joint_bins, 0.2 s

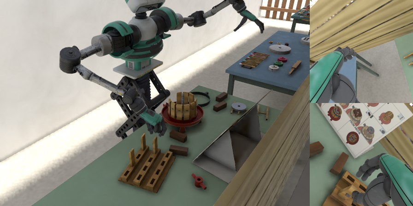R joints 90 96 -113 114 80 -28 -1, 411 -382 910, 3 2 -100, 93 36 3, 30, tips 15 24 124, 23 69 126, 6 69 126, -10 40 66, -22 39 59. L joints 56 75 -23 101 64 -92 33, 485 457 1193, -1 0 -100, -94 -34 1, 96, tips 15 32 111, 21 -125 111, 4 -125 113, -12 -126 108, -30 -122 88. Torso joints 324. Base. Camera 1064 -1177 1695, -54 66 -52, 78 62 -3

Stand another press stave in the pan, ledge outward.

126 130 128 129 109 129 155 82 128 128 128 128 128 128 128 128 128 128 128 128 128 128 128 128 128 128 128 128 128 128 255 128 128 128 128 128 128 128 128 128 128 128 128 128 128 128 128 128 128 128
